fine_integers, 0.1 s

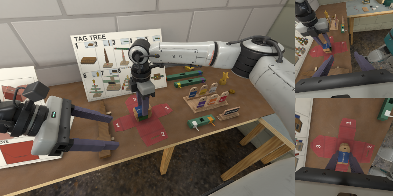R 496 -150 833, 0 0 -100, -100 -5 0, 40. L 376 -4 919, 0 -73 -68, -100 0 0, 86. Base. Camera 147 -31 1245, 68 -27 -68, -38 -93 0
49572,-15044,83258,22703,-21658,-5,3993,37575,-435,91876,17407,-17364,7542,8603,0,0,0

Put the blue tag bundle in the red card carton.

49498,-15230,82758,22608,-21757,-5,3189,37575,-429,91877,17408,-17363,7543,8603,-2,2,-3
